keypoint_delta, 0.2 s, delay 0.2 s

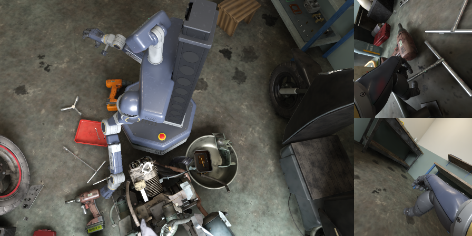R -408 1221 980, -51 83 23, -75 -56 34, 70, tips 14 5 125, 21 90 126, 4 90 125, -12 90 121, -27 90 109. L -250 1611 109, 21 97 -12, 89 -14 43, 13, tips 18 -27 107, 18 -66 108, 6 -44 68, -10 -42 59, -22 -41 54. Base. Camera 1641, 10 92 37, 99 -11 0

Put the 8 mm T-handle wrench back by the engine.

R500500500503503499497497502t500499500i500500500r500500500l500502500 L498493501505499503497501499t499500499i500499500m500501505r500500505l501501505
